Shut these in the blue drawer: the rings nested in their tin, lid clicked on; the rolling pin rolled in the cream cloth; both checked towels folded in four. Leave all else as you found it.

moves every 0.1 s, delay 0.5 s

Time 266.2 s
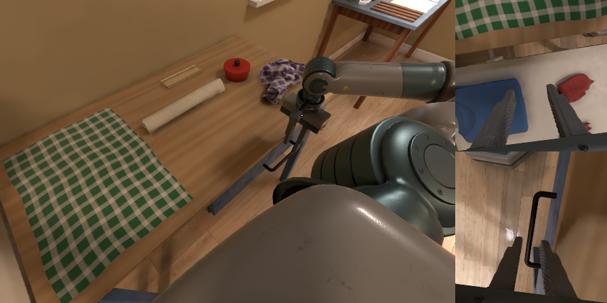C554 R555648359500600500432500573028e633565329 L346602275501600500568500426049e348529190 E457554

R500511498
hold
R500501499
R501500499500500500492
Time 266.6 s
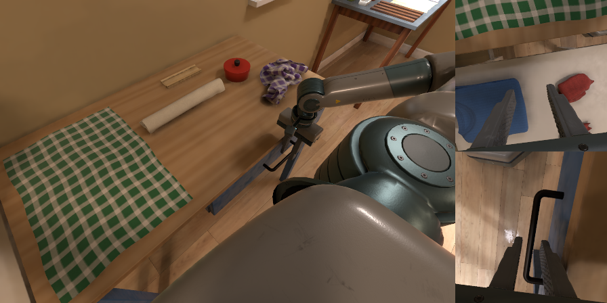C555 R556664359500600500432500573028e628557339 L346602275501600500568500426049e348529190 E457554

hold
hold
hold
R500499499501500500490
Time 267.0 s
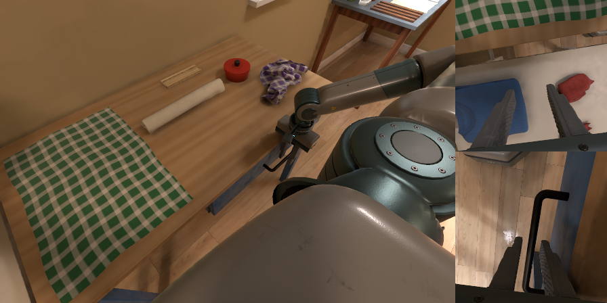C555 R555668359500600500432500573028e626557341 L346602275501600500568500426049e348529190 E457554

hold
hold
R501499498500500500500
hold
